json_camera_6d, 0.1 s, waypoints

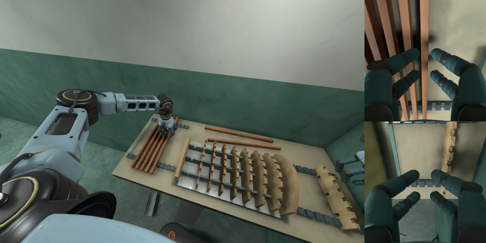R 576 187 420, -1 71 70, 96 21 -20, 15, tips 19 -15 131, 19 16 132, -19 15 131, -19 -16 131. L -84 70 723, 1 71 70, 96 20 -21, 15, tips 19 15 131, 19 -16 131, -19 -16 131, -19 16 131. Base. Camera 618, 0 -71 -70
{"right": {"position": [0.576, 0.187, 0.420], "rotation": [0.286, -0.669, 0.686, 0.958, 0.208, -0.197], "gripper": 0.015, "thumb": [0.019, -0.015, 0.131], "index": [0.019, 0.016, 0.132], "middle": [-0.019, 0.015, 0.131], "ring": [-0.019, -0.016, 0.131]}, "left": {"position": [-0.084, 0.070, 0.723], "rotation": [0.291, -0.672, 0.681, 0.957, 0.199, -0.212], "gripper": 0.015, "thumb": [0.019, 0.015, 0.131], "index": [0.019, -0.016, 0.131], "middle": [-0.019, -0.016, 0.131], "ring": [-0.019, 0.016, 0.131]}, "base": [0.000, 0.000, 0.000]}

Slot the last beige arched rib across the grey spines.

{"right": {"position": [0.632, 0.235, 0.447], "rotation": [0.287, -0.673, 0.681, 0.958, 0.185, -0.221], "gripper": 0.014, "thumb": [0.019, -0.015, 0.131], "index": [0.019, 0.015, 0.131], "middle": [-0.019, 0.015, 0.131], "ring": [-0.019, -0.015, 0.131]}, "left": {"position": [-0.084, 0.070, 0.723], "rotation": [0.285, -0.678, 0.678, 0.959, 0.195, -0.208], "gripper": 0.014, "thumb": [0.019, 0.015, 0.130], "index": [0.019, -0.016, 0.131], "middle": [-0.019, -0.016, 0.131], "ring": [-0.019, 0.016, 0.131]}, "base": [0.000, 0.000, 0.000]}
